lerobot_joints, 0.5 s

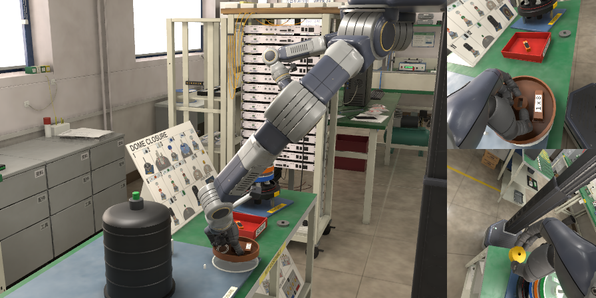R joints 54 86 -105 66 111 -107 -149, 410 -363 287, 0 0 -100, -95 32 0, 24, tips 15 25 124, 24 63 125, 6 64 125, -10 43 56, -22 42 51. L joints 70 60 -133 60 -36 42 95, 362 278 38, -28 -25 -93, -68 74 0, 13, tips 17 -27 106, 18 -65 108, 6 -44 69, -10 -40 61, -21 -40 55. Torso joints 771. Base. Camera -111 1341 611, 42 -87 -25, -90 -44 0
{"right_j1.pos": 54.1, "right_j2.pos": 86.0, "right_j3.pos": -104.8, "right_j4.pos": 65.6, "right_j5.pos": 111.0, "right_j6.pos": -106.9, "right_j7.pos": -149.2, "right_grip.pos": 25, "right_thumb_x.pos": 14.8, "right_thumb_y.pos": 24.8, "right_thumb_z.pos": 124.1, "right_index_x.pos": 23.7, "right_index_y.pos": 63.4, "right_index_z.pos": 125.0, "right_middle_x.pos": 6.0, "right_middle_y.pos": 63.6, "right_middle_z.pos": 125.3, "right_ring_x.pos": -10.5, "right_ring_y.pos": 43.1, "right_ring_z.pos": 56.1, "right_little_x.pos": -21.9, "right_little_y.pos": 41.9, "right_little_z.pos": 50.9, "left_j1.pos": 70.1, "left_j2.pos": 60.1, "left_j3.pos": -133.3, "left_j4.pos": 59.6, "left_j5.pos": -35.6, "left_j6.pos": 42.2, "left_j7.pos": 95.0, "left_grip.pos": 13, "left_thumb_x.pos": 17.4, "left_thumb_y.pos": -26.8, "left_thumb_z.pos": 106.5, "left_index_x.pos": 17.7, "left_index_y.pos": -65.3, "left_index_z.pos": 107.6, "left_middle_x.pos": 6.5, "left_middle_y.pos": -43.9, "left_middle_z.pos": 69.0, "left_ring_x.pos": -9.8, "left_ring_y.pos": -40.0, "left_ring_z.pos": 61.3, "left_little_x.pos": -20.8, "left_little_y.pos": -39.7, "left_little_z.pos": 55.3, "t1.pos": 770.5, "forward.pos": 0.0, "left.pos": 0.0, "turn_left.pos": 0.0}

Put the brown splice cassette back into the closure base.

{"right_j1.pos": 54.1, "right_j2.pos": 86.2, "right_j3.pos": -104.7, "right_j4.pos": 65.8, "right_j5.pos": 111.1, "right_j6.pos": -107.1, "right_j7.pos": -149.1, "right_grip.pos": 9, "right_thumb_x.pos": 17.1, "right_thumb_y.pos": 41.9, "right_thumb_z.pos": 120.0, "right_index_x.pos": 21.9, "right_index_y.pos": 52.6, "right_index_z.pos": 121.3, "right_middle_x.pos": 5.8, "right_middle_y.pos": 57.7, "right_middle_z.pos": 122.9, "right_ring_x.pos": -10.7, "right_ring_y.pos": 43.4, "right_ring_z.pos": 56.0, "right_little_x.pos": -21.4, "right_little_y.pos": 41.9, "right_little_z.pos": 50.8, "left_j1.pos": 60.6, "left_j2.pos": 69.6, "left_j3.pos": -133.1, "left_j4.pos": 75.4, "left_j5.pos": -37.3, "left_j6.pos": 34.5, "left_j7.pos": 108.5, "left_grip.pos": 0, "left_thumb_x.pos": 17.9, "left_thumb_y.pos": -35.3, "left_thumb_z.pos": 102.9, "left_index_x.pos": 19.5, "left_index_y.pos": -55.1, "left_index_z.pos": 103.3, "left_middle_x.pos": 6.5, "left_middle_y.pos": -44.5, "left_middle_z.pos": 63.6, "left_ring_x.pos": -9.8, "left_ring_y.pos": -40.8, "left_ring_z.pos": 57.0, "left_little_x.pos": -21.3, "left_little_y.pos": -40.7, "left_little_z.pos": 51.6, "t1.pos": 768.9, "forward.pos": 0.1, "left.pos": -0.1, "turn_left.pos": 0.0}
